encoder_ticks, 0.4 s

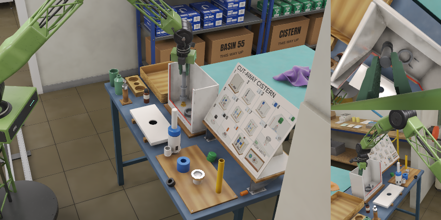R joints -17 43 90 16 42 -71, 902 309 982, 4 20 -98, 98 -21 0, 21. Torso joints 648. Base. Camera 961 -1389 1908, -7 83 -56, 100 9 0
1850,2538,3075,2225,2524,1235,21,648,0,0,2048

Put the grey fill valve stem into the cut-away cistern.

1851,2541,3077,2227,2520,1233,0,648,0,0,2048
